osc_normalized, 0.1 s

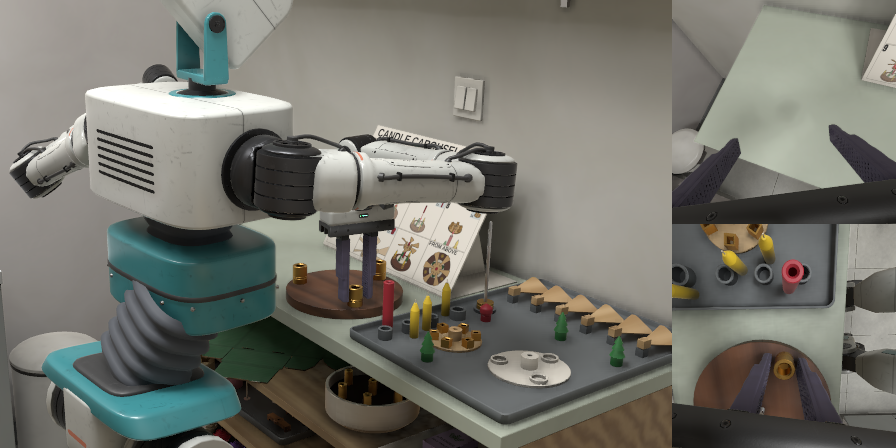R 364 -39 45, 0 0 -100, -97 26 0, 37. L 371 474 159, 47 17 -87, 34 -94 0, 128. Base. Camera -683 -1168 618, 64 72 -28, 75 -66 2

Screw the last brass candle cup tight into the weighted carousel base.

[0.000, 0.000, 0.000, 0.000, 0.000, 0.000, 0.47, 0.000, 0.000, 0.000, 0.000, 0.000, 0.000, -1.00, 0.000, 0.000, 0.000]
